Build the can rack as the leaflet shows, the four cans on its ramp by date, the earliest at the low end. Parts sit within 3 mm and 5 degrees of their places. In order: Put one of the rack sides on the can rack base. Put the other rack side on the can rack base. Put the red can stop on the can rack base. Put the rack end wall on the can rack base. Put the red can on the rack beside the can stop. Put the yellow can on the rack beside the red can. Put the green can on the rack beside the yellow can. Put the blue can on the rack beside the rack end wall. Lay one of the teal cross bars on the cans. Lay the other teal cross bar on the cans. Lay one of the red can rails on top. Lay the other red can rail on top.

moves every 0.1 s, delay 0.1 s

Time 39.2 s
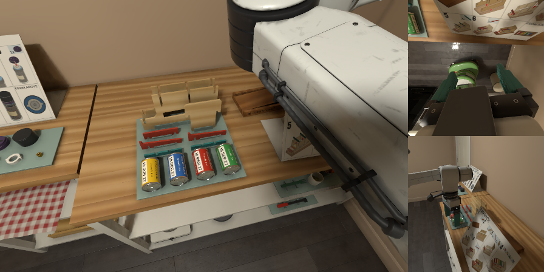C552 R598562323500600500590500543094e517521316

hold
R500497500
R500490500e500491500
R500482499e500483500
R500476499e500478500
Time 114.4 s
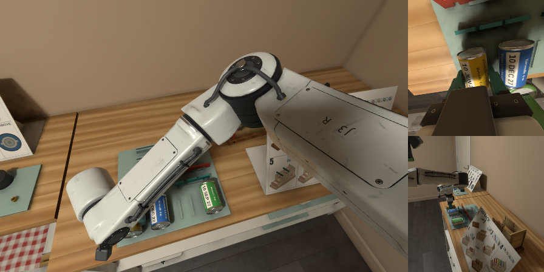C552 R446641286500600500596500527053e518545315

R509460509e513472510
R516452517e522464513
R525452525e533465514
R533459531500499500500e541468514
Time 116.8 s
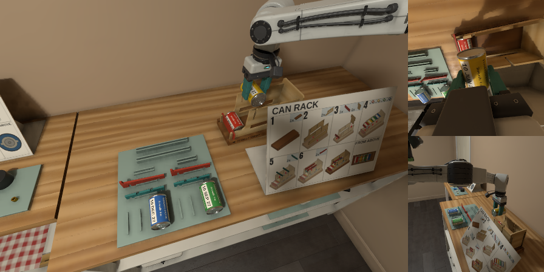C552 R543600379499600500595501531053e594517314

R508507508500499499500e497507502
Re498502501
hold
hold
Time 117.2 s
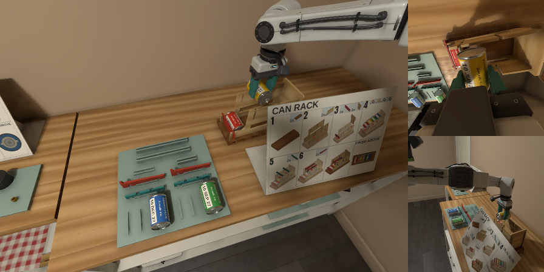C552 R546602382500600499595500532053e593519315

hold
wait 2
R499499500
hold
hold
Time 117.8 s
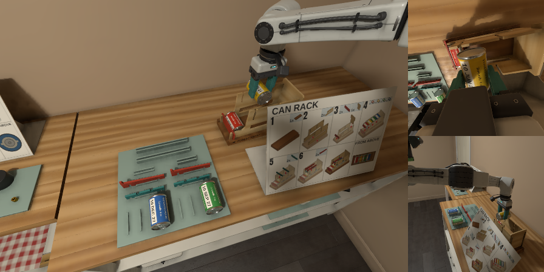C552 R546602382500600499595500532053e593520315

hold
R500503500
R499508500501500500500
R499512499
R500515499
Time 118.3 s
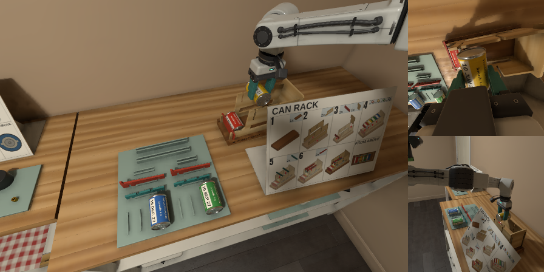C552 R546606382500600500595500532053e593522315

R500521500
R500525500e496514503
R500527499e496513502
R500527500e495515502
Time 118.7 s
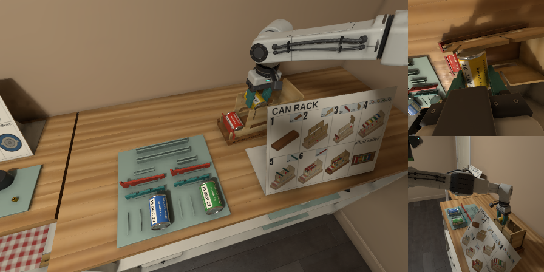C552 R546616382500600500595500532053e591527316

R500528500
R500527500
R500528499
R500526499
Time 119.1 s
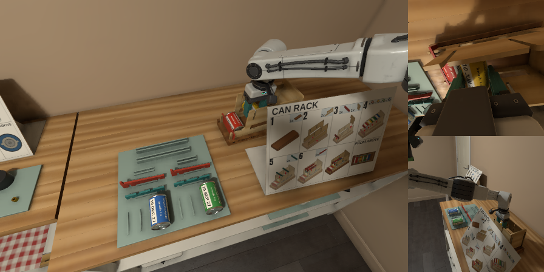C552 R546629382500600500595500532053e589536316

R500521500
R500516500e495509501
R500510500e496503501
R500506500
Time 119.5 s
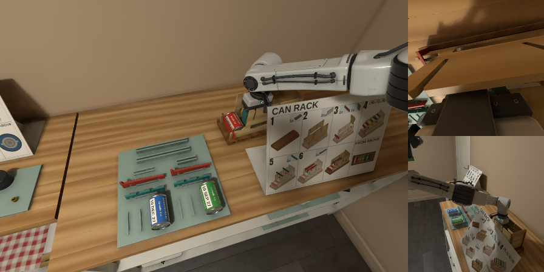C552 R546637382500600500595500532053e587541317

R500502500
hold
hold
R500500499500500500510
R500500500500500500504
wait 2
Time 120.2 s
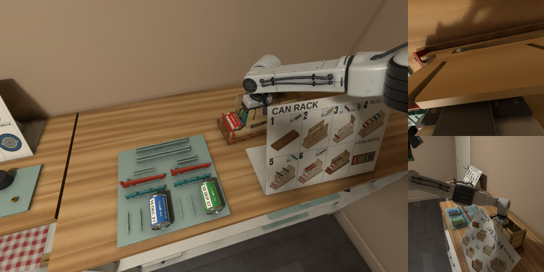C552 R545638383500600500595500532056e586541317

hold
hold
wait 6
R501500499
hold
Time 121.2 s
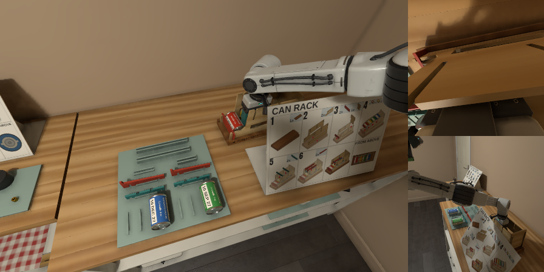C552 R545638383500600500595500532057e587541317

hold
hold
R500488500
R500476500
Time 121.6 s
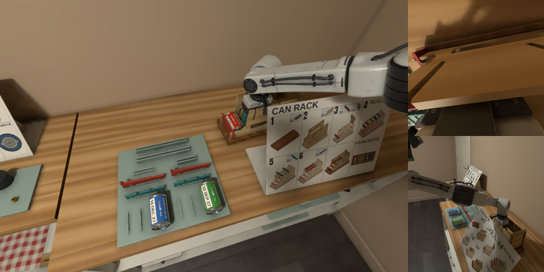C552 R546637382500600500595500532057e587540316

R500466500
R500460499e509474499
R499449498e510465498
R497442495e510463496
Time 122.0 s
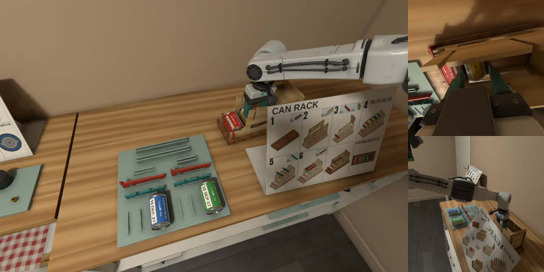C552 R546621382500600501595500532057e592528316

R495439491e511461493
R493441487e509461492
R489443480e509463490
R486446473499501500508e509463488
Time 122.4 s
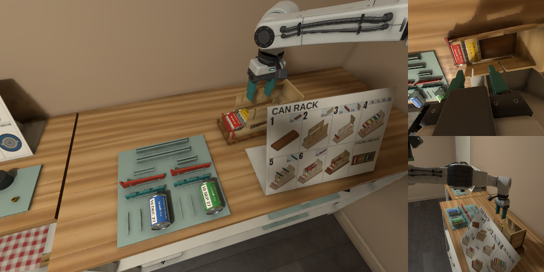C552 R543596378500600501595499532057e596512312

R481455464e508465487
R476465456499501501500e506468487
R473478450e507480489
R471489447499501500500e508497494
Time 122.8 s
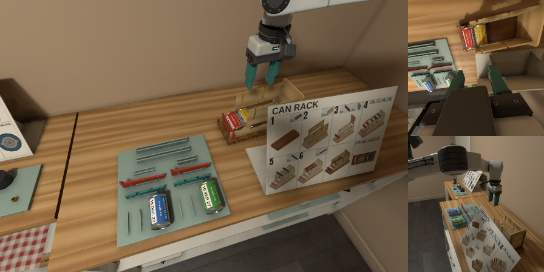C552 R534578361500600501595500531064e599499307

R471500445499502500500
R470508445
R470515446
R471520448500501501500e489503508
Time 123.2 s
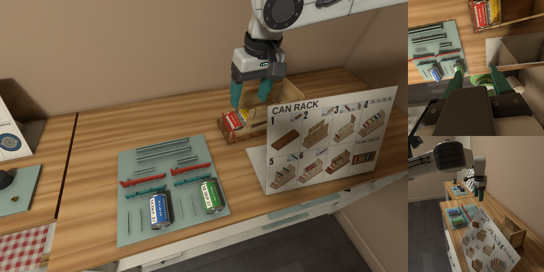C552 R522578338500600501596499529065e599499307

R473526450
R475532453499501500500
R477539457499501500500
R480544462
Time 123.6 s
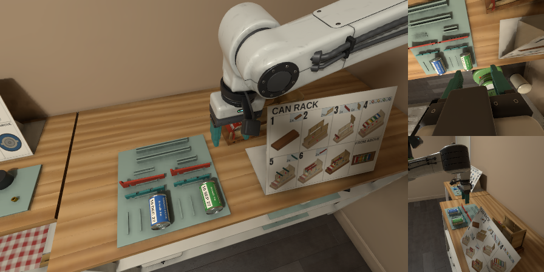C552 R511591317500600500596499528065e591506314

R484550469e476539516
R487554476500501500500e479542514
R491556483
R495554489
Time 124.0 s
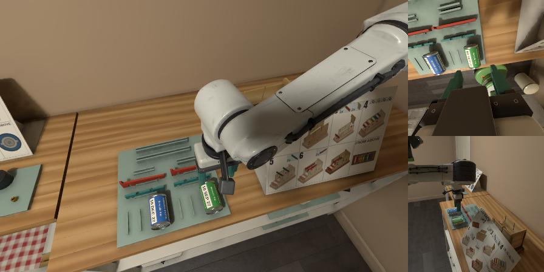C552 R504614304501600500596499527065e581525320

R498544494
R499530498e496522500
R499515500
R500504500
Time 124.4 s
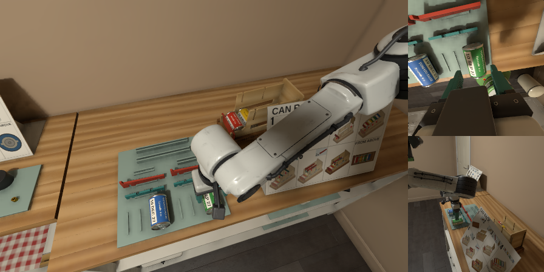C552 R503630302500600500596499526065e579536320

hold
hold
R501508500
R502516500
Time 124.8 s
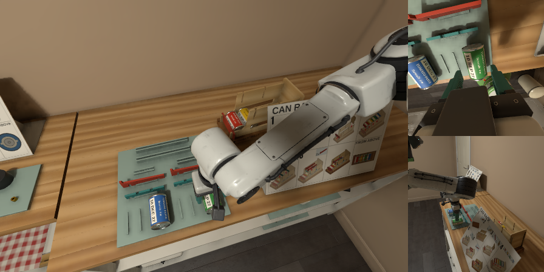C552 R503631302500600501596500526065e579537320

R502519500
R501519500
R500516500
R499511500
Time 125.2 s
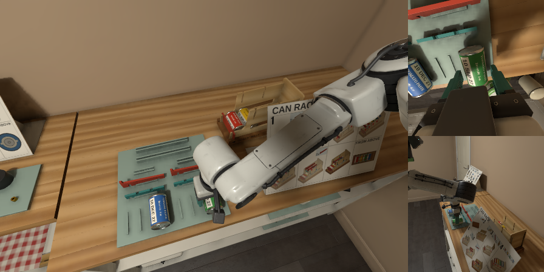C552 R504639302500600500596499526065e579544319

R500505500
hold
R500500500
R500500500500500500476
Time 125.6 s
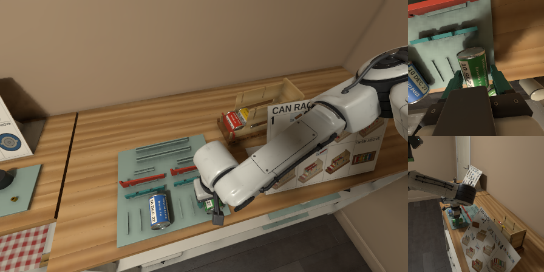C552 R504642302500600500596500527065e578545319

hold
hold
hold
hold
hold
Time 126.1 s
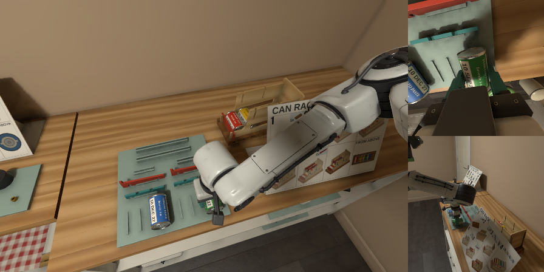C552 R504641302500600500596500527054e578545319

hold
hold
R500489500e501489502
R501476500e503479503
R501460501e506468503
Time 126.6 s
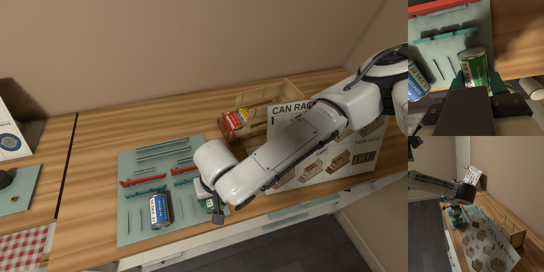C552 R504637302500600500596500527053e579541319

R502448504e510461501
R504442507
R507442510500499500500e514448496
R509443514e515447492
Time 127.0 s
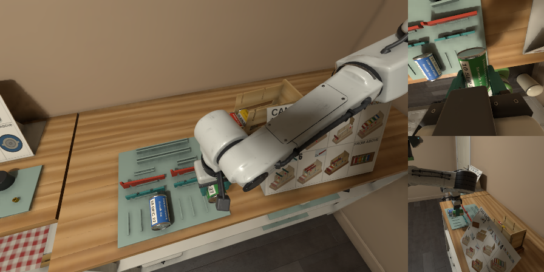C552 R506614305500600501596500527053e584523319

R512444518e518452487
R515447523e521456483
R518451528e522461480
R521455534500499500500e523468479
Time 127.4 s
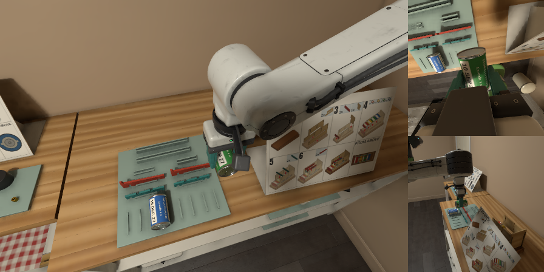C552 R512591315500600500596500527053e593503312

R524460538e525486482
R528467542e525502486
R530473544500499500500
R530479546
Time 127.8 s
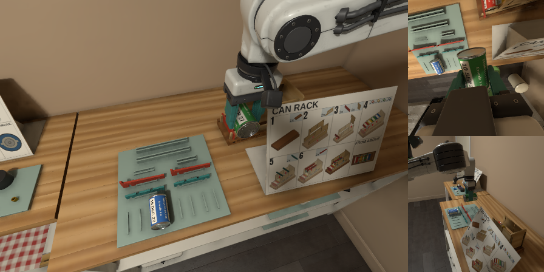C552 R523576332499600500596500529053e603500305

R531484548
R532489549e505502497
R533493549500499499500e502504500
R533497550e499507503
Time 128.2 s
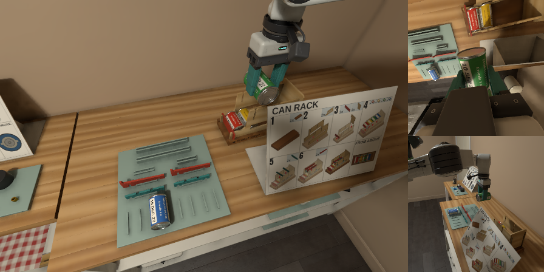C552 R537571354500600499595500530053e606501303

R532502550501499500500e497512506
R531510548e494516509
R530518546501499499500e491519511
R527530542e490526512
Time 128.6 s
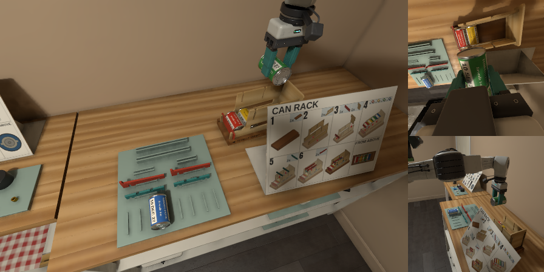C552 R551575375499600499595501531053e604508307

R522540535e489529512
R516547525e491529509
R510549516501499500500e493531507
R504541508e495526505
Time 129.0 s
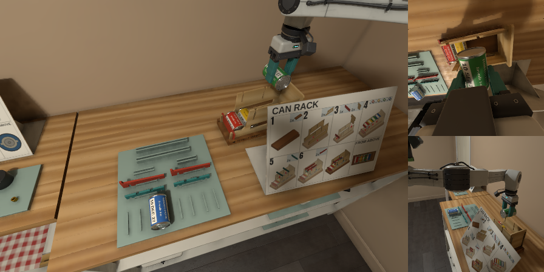C552 R559594386499600499595501532053e599521312

R500529502e497517503
R499514500e498507502
hold
hold
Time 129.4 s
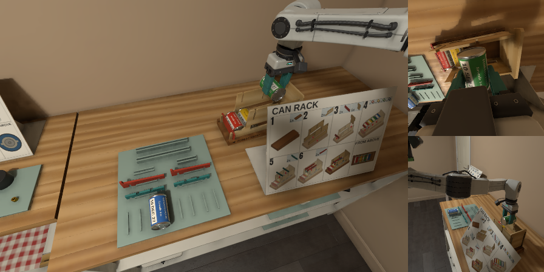C552 R559602387500600500595500532053e598526312

hold
hold
R499503499
R499508499
R499513499
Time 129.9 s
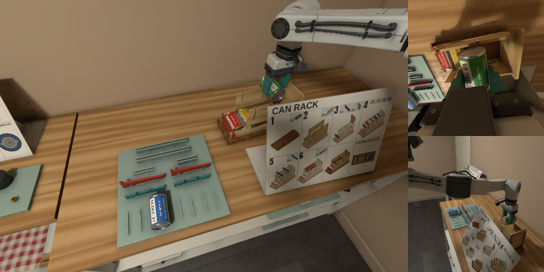C552 R559604387500600500595500532053e598527312

R500516500
R500520500501500500500
R500524500
R500526499e496515502
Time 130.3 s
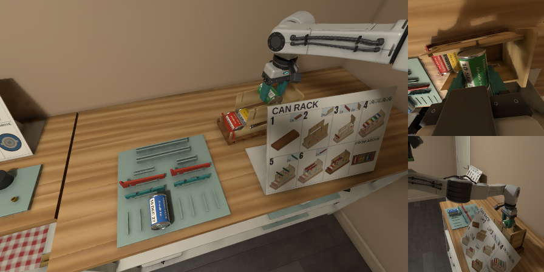C552 R559613387500600500595500532053e598533313

R500527500e495513501
R500526500e495514501
R500526499e495516501
R500526500e493516502
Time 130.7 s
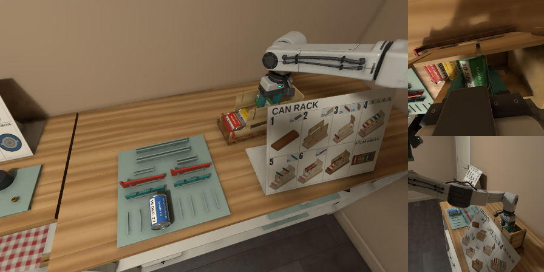C552 R559625387500600500595500532053e595539313

R500525500
R500521500
R500516500
R500510500
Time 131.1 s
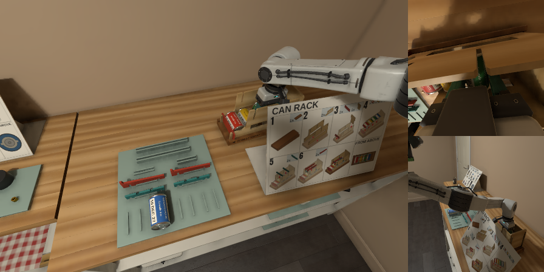C552 R559635387500600501595500532053e592545313

R500506499
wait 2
R500500500
hold
R500501500500500500510
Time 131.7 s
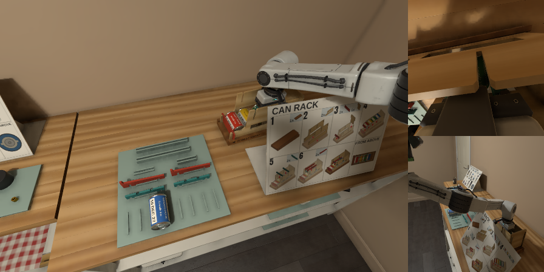C552 R559636387500600500595500532053e592546313

R500501500500500500504
hold
hold
hold
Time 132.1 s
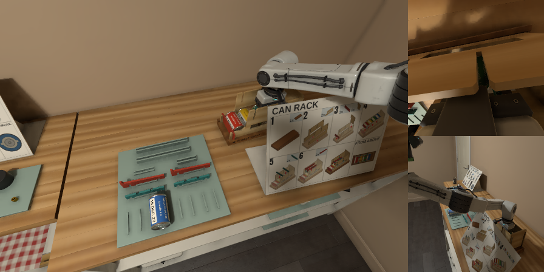C552 R559637387500600500595500532063e592547313

hold
hold
hold
hold
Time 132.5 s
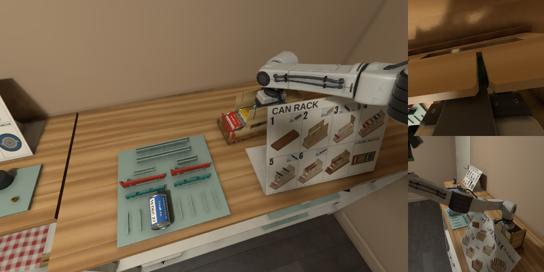C552 R559637387500600500595500532057e592547313

hold
R500489499
R500478499
R500468500e508479501
R499463499e509474500
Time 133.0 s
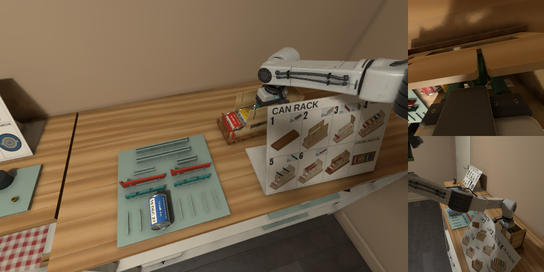C552 R558631387500600501595500532057e594542313

R496454496e511470498
R491448491e512467496
R484448484
R476454476
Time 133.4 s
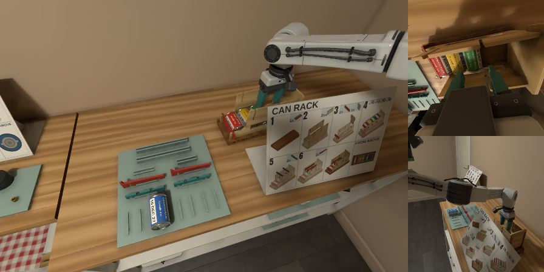C552 R556611384500600501595500532057e600529312

R469465469e507474495
R464475463499501500508
R460486460
R459493459
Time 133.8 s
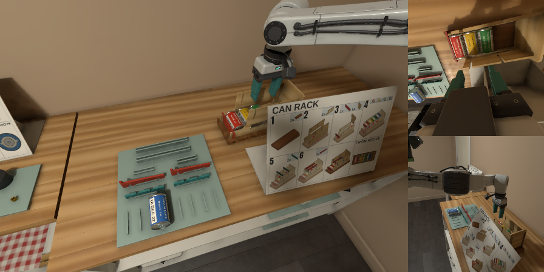C552 R542595370500600501595500531057e602518310

R458500458500501500500e493496504
R458504458e489496506
R458509458499501501500e486501508
R459512459e482507510
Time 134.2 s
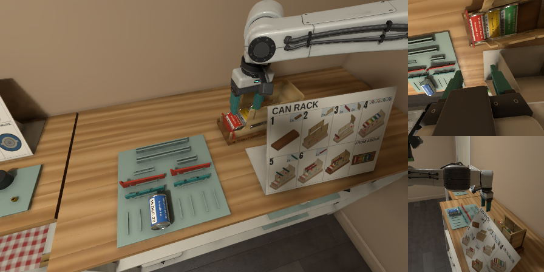C552 R524597352500600501595499530065e597518313

R460514459e477510512
R460515459500501500500e476511512
R460516460e472513512
R460517460e468515513
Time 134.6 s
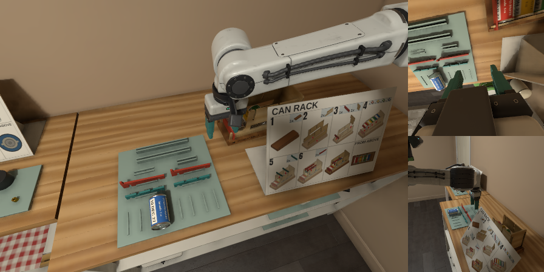C552 R506603334500600501596500529065e586523318

R460517460e465516513
R461517460500501500500e462517510
R461520460e461522508
R461519461e458522506
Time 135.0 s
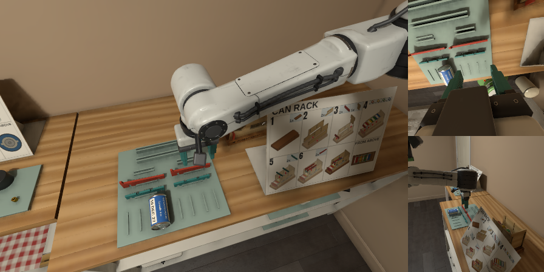C552 R489611317500600501596499528065e569530322

R462522461e456521504
R463524462499501500500e456523501
R464524464e456524497
R468527468e461526494
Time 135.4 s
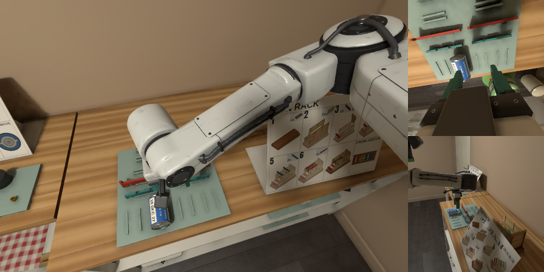C552 R473620300501600500596499527065e549540323

R479526478500500501500e475522494
R489520488
R496511495
hold
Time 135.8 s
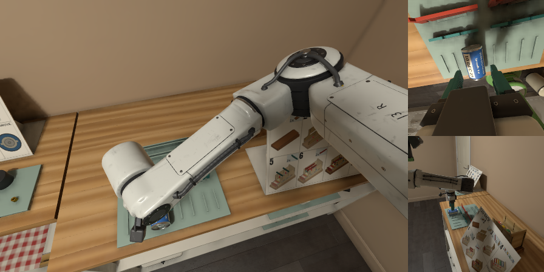C552 R465631292500600500596500527065e541548321

hold
hold
R500507500
R501515500
